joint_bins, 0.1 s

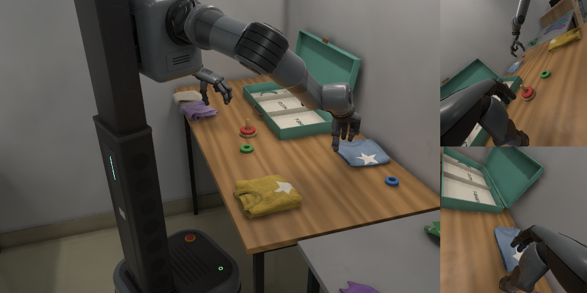R joints -35 90 -5 118 59 -17 18, 421 -440 98, 1 0 -100, 96 28 1, 64, tips 17 6 124, 27 87 125, 6 87 125, -13 40 67. L joints -10 68 -51 144 16 -30 14, 307 76 108, 11 -19 -98, -50 84 -22, 72, tips 17 -3 124, 28 -91 125, 6 -92 125, -13 -40 67. Torso joints 722. Base. Camera -523 -1154 725, 49 72 -48, 81 -58 -5

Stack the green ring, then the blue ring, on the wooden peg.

133 128 126 120 140 128 122 170 128 128 128 128 128 128 128 128 128 128 128 128 137 111 117 126 122 108 127 192 128 128 128 128 128 128 128 128 128 128 128 128 128 128 128 128
